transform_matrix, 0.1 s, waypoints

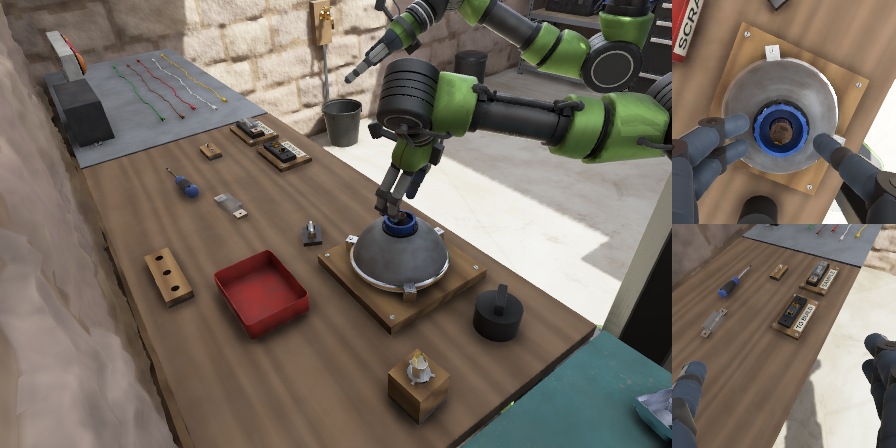R 530 -431 284, 62 -44 -65, -57 -82 0, 126, tips 0 -75 146, 12 74 147, -12 74 147. L 563 -65 161, 13 -17 -98, -77 -64 1, 52, tips 0 33 145, 12 -37 146, -12 -36 146. Camera 782 540 589, -13 -79 -59, -98 21 -7
right matrix: 0.530 -0.573 0.624 0.530 -0.368 -0.819 -0.440 -0.431 0.764 0.003 -0.646 0.284; gripper: 0.126; thumb: 0.000 -0.075 0.146; index: 0.012 0.074 0.147; middle: -0.012 0.074 0.147
left matrix: 0.622 -0.772 0.133 0.563 -0.752 -0.636 -0.171 -0.065 0.216 0.006 -0.976 0.161; gripper: 0.052; thumb: 0.000 0.033 0.145; index: 0.012 -0.037 0.146; middle: -0.012 -0.036 0.146

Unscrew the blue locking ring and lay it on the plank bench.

right matrix: 0.530 -0.573 0.624 0.531 -0.368 -0.819 -0.440 -0.431 0.764 0.003 -0.646 0.283
left matrix: 0.636 -0.771 0.031 0.563 -0.770 -0.636 -0.038 -0.065 0.049 0.000 -0.999 0.146; gripper: 0.064; thumb: 0.000 0.041 0.145; index: 0.012 -0.040 0.147; middle: -0.012 -0.040 0.147
